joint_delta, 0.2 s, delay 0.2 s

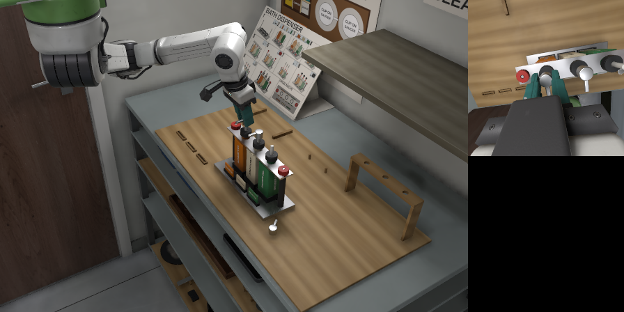R joints -63 63 82 117 -57 -98 -47, 764 21 209, 27 0 -96, 1 -100 0, 22. Torso joints 570. Base. Camera 154 -934 950, 41 68 -61, 86 -51 0

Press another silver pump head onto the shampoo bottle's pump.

R495490513494513509506491 B500500500
